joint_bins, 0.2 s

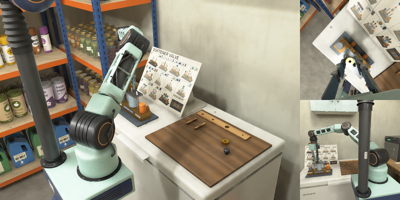R joints -24 57 53 62 -43 79 -172, 447 472 161, 0 0 -100, 88 -48 0, 34. Torso joints 378. Base. Camera -235 -722 784, 50 73 -46, 81 -59 -7

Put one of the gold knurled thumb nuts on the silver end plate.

128 128 128 128 128 128 128 0 128 128 128 128
